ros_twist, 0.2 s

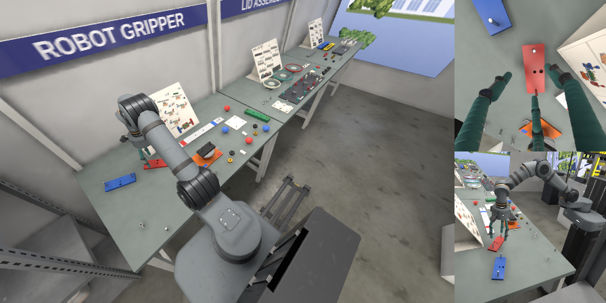R 668 -4 74, 0 -1 -100, 100 1 0, 84. Base. Camera -7 118 793, 44 -47 -77, -72 -69 0

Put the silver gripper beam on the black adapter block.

twist: {linear: {x: 0.000, y: 0.000, z: 0.000}, angular: {x: 0.00, y: 0.00, z: 0.00}}
gripper: {position: 0.084}
cmd_vel: {linear: {x: 0.010, y: -0.150}, angular: {z: 0.00}}
